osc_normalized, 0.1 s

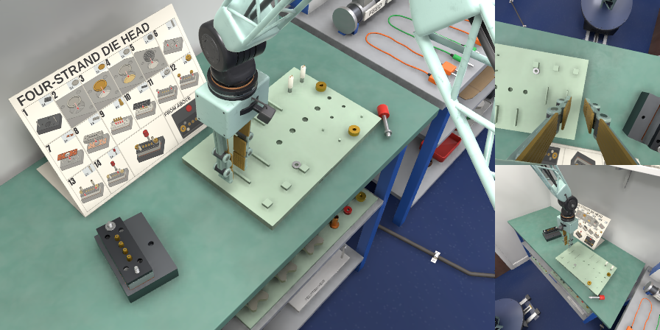R 812 -126 105, 1 1 -100, -6 100 1, 34. Camera 294 377 1041, 42 -44 -79, -72 -69 0

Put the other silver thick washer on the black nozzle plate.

[-0.043, -0.133, -0.014, -0.004, 0.001, 0.019, 0.62]
